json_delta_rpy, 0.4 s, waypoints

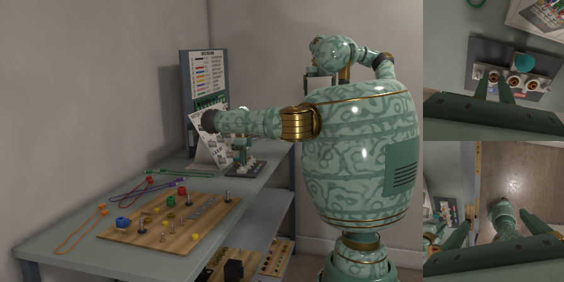R 408 -236 332, 0 0 -100, -57 -82 0, 110. L 527 118 52, 1 -1 -100, 60 -80 2, 22. Base. Camera -752 1056 537, 83 -51 -23, -53 -85 -6

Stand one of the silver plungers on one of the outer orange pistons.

{"right": {"position": {"x": -0.1, "y": 0.2, "z": 0.1}}, "left": {"position": {"x": 0.0, "y": 0.0, "z": 5.5}, "rotation": {"roll": 0.0, "pitch": 0.0, "yaw": 0.2}}}
